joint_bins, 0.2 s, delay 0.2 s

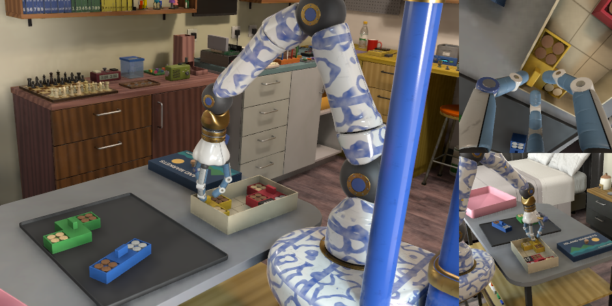R joints -8 18 -1 120 -2 37 -164, 466 46 922, 10 -1 -99, -99 12 -10, 26, tips 0 -20 147, 17 10 147, -20 11 147. Torso joints 518. Base. Camera -387 919 1468, 63 -70 -34, -73 -68 5

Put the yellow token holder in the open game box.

129 126 129 126 129 134 126 70 128 121 128 134 131 128 123 131 127 128 128 128 128
